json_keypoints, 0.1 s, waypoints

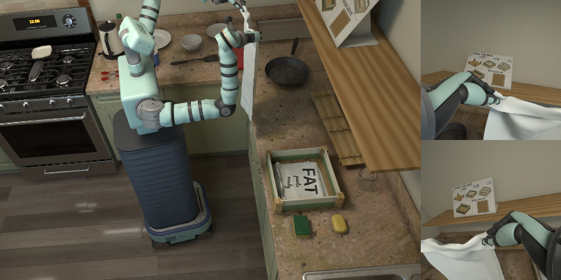R 504 -106 1578, 27 81 -52, 95 -32 0, 0, tips 13 35 106, 18 41 105, 4 39 106. L 519 107 1578, 42 -76 -50, -91 -32 -27, 0, tips 14 -36 106, 18 -44 106, 4 -38 106. Base. Camera 110 -1339 2421, 9 65 -76, 97 -21 -7
{"right": {"points": [471.6, -203.8, 1639.7, 494.8, -103.1, 1577.8, 513.8, -109.5, 1577.8], "thumb": [12.6, 34.7, 105.7], "index": [17.8, 41.2, 105.2], "middle": [4.1, 39.4, 106.2]}, "left": {"points": [469.3, 198.9, 1637.1, 510.2, 104.2, 1575.0, 528.4, 110.6, 1580.3], "thumb": [13.8, -35.7, 105.6], "index": [18.1, -44.4, 106.2], "middle": [4.2, -38.4, 105.9]}, "base": [0.0, 0.0, 0.000]}

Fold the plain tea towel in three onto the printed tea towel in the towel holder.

{"right": {"points": [460.7, -206.9, 1689.1, 484.0, -105.9, 1627.8, 503.0, -112.2, 1627.9], "thumb": [15.9, 63.2, 92.7], "index": [15.5, 22.8, 96.5], "middle": [4.1, 30.1, 100.7]}, "left": {"points": [464.9, 211.1, 1685.0, 490.2, 108.9, 1626.7, 509.3, 114.4, 1628.7], "thumb": [15.5, -64.9, 91.8], "index": [15.7, -24.3, 97.1], "middle": [4.3, -30.0, 100.7]}, "base": [0.0, 0.0, 0.001]}
